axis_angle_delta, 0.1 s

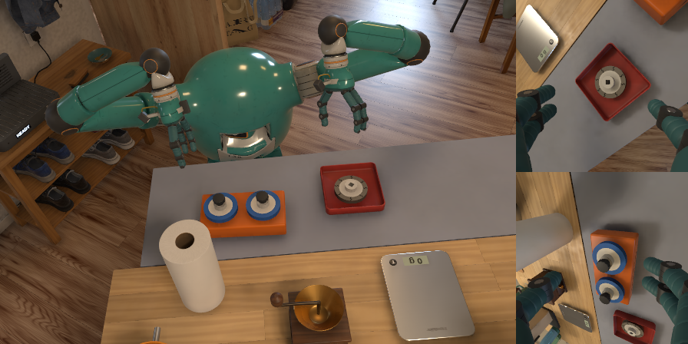R 401 -179 1117, 46 9 -88, -88 18 -44, 89, tips 0 -54 145, 12 53 147, -12 53 146. L 403 231 1115, 47 -2 -88, -75 -53 -39, 101, tips 0 60 145, 12 -58 147, -12 -59 147. Base. Camera 1276 -93 1980, -66 7 -75, 20 98 -9

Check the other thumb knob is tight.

done
